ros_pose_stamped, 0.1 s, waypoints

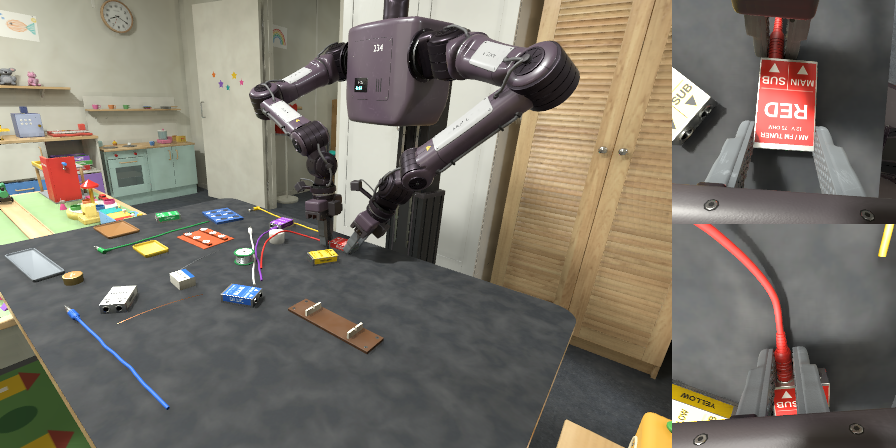R 324 78 18, -4 9 -99, -94 -35 0, 13. L 285 151 19, 18 -50 -85, -94 -34 0, 44. Base. Camera 863 862 402, -56 -76 -33, -81 58 3
right_pose: {position: {x: 0.3237, y: 0.0784, z: 0.0176}, orientation: {x: -0.820, y: 0.569, z: 0.042, w: 0.029}}
right_gripper: {position: 0.0134}
left_pose: {position: {x: 0.2851, y: 0.1508, z: 0.0194}, orientation: {x: 0.787, y: -0.551, z: 0.226, w: 0.160}}
left_gripper: {position: 0.0445}
base: {forward: 0.0000, left: 0.0000, turn_left: 0.000}

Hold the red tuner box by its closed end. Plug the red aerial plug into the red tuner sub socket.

right_pose: {position: {x: 0.3239, y: 0.0774, z: 0.0174}, orientation: {x: -0.820, y: 0.569, z: 0.048, w: 0.033}}
right_gripper: {position: 0.0310}
left_pose: {position: {x: 0.2855, y: 0.1503, z: 0.0191}, orientation: {x: 0.788, y: -0.550, z: 0.225, w: 0.159}}
left_gripper: {position: 0.0607}
base: {forward: -0.0003, left: 0.0004, turn_left: 0.000}
